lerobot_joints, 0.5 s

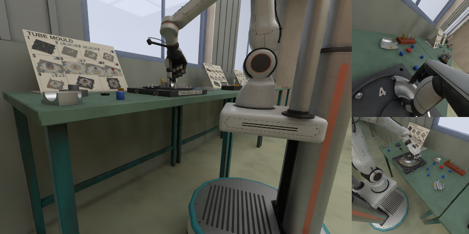R joints -1 -1 123 -64 73 88, 496 -129 877, 1 -1 -100, 8 -100 1, 31, tips 22 30 176, 21 100 178, 9 64 89, -14 61 80, -31 59 73. Torso joints 378. Base. Camera 135 793 888, 33 -92 -21, -94 -34 3
{"j1.pos": -0.8, "j2.pos": -1.0, "j3.pos": 123.3, "j4.pos": -64.1, "j5.pos": 73.5, "j6.pos": 88.2, "grip.pos": 23, "thumb_x.pos": 21.6, "thumb_y.pos": 30.2, "thumb_z.pos": 176.5, "index_x.pos": 20.8, "index_y.pos": 100.4, "index_z.pos": 178.0, "middle_x.pos": 9.1, "middle_y.pos": 64.1, "middle_z.pos": 88.5, "ring_x.pos": -14.3, "ring_y.pos": 60.8, "ring_z.pos": 79.6, "little_x.pos": -31.1, "little_y.pos": 59.5, "little_z.pos": 72.5, "t1.pos": 378.2, "forward.pos": 0.0, "left.pos": 0.0, "turn_left.pos": 0.0}

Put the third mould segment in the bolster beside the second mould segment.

{"j1.pos": -1.1, "j2.pos": -2.8, "j3.pos": 121.6, "j4.pos": -64.0, "j5.pos": 76.7, "j6.pos": 84.2, "grip.pos": 26, "thumb_x.pos": 21.6, "thumb_y.pos": 26.6, "thumb_z.pos": 176.7, "index_x.pos": 20.9, "index_y.pos": 103.8, "index_z.pos": 178.3, "middle_x.pos": 9.1, "middle_y.pos": 64.2, "middle_z.pos": 88.5, "ring_x.pos": -14.5, "ring_y.pos": 61.9, "ring_z.pos": 79.5, "little_x.pos": -30.4, "little_y.pos": 59.4, "little_z.pos": 72.5, "t1.pos": 378.0, "forward.pos": 0.0, "left.pos": 0.0, "turn_left.pos": 0.0}
